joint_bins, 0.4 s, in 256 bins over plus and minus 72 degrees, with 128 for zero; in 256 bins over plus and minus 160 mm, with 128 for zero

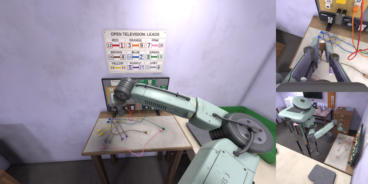R joints 63 107 -66 124 91 -64 54, 720 112 236, 59 35 -73, 36 -92 -15, 13. Torso joints 608. Base. Head -3 27. Camera 247 -5 567, 89 -5 -45, -5 -100 0

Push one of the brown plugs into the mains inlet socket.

115 125 115 132 105 123 155 0 128 128 128 128 128 128
